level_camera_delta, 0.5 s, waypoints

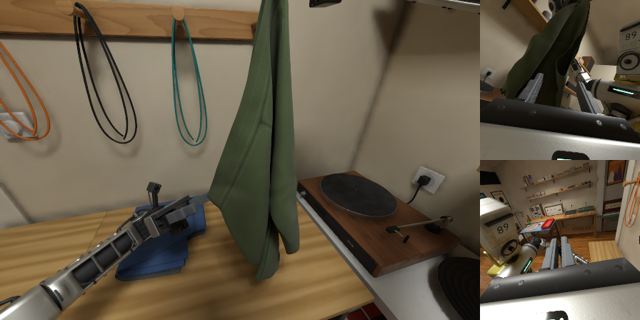R 42 -111 304, -87 11 -47, -48 0 88, 8. L -85 272 304, 83 -54 -15, -35 -29 -89, 64. Base. Head -14 29. Camera 1340, 0 48 88, 100 0 0

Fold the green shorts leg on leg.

R500500500500500500497 L547471491500500500501
